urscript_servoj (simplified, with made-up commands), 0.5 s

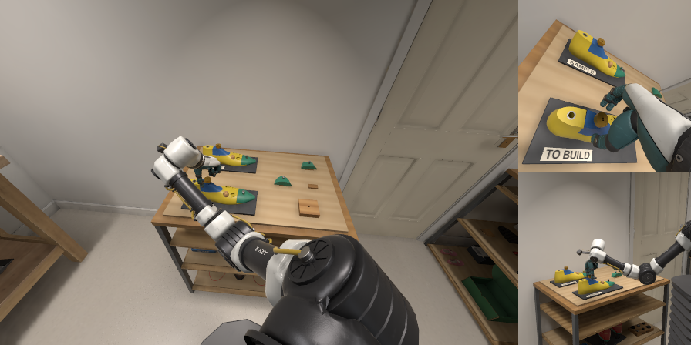R joints 39 15 81 -23 -104 62, 537 -434 922, 0 0 -100, 22 -98 0, 53, tips 15 13 125, 24 81 125, 7 81 125, -10 41 66, -21 40 59. Torso joints 324. Base. Head -56 38. Camera 67 -74 1435, 41 -65 -64, -82 -57 4
servoj([0.6806, 0.2561, 1.4198, -0.4072, -1.8071, 1.0744])
rq_move(114)
set_thumb([0.015, 0.013, 0.125])
set_index([0.024, 0.081, 0.125])
set_middle([0.007, 0.081, 0.125])
set_ring([-0.010, 0.041, 0.066])
set_little([-0.021, 0.040, 0.059])
set_torso([0.324])
set_base([0.000, 0.000, 0.0000])
set_head([-0.9703, 0.6656])

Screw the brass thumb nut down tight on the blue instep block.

servoj([0.4630, 0.5731, 1.7287, 0.3575, -1.5175, 0.3748])
rq_move(113)
set_little([-0.021, 0.039, 0.060])
set_base([0.000, 0.000, 0.0001])
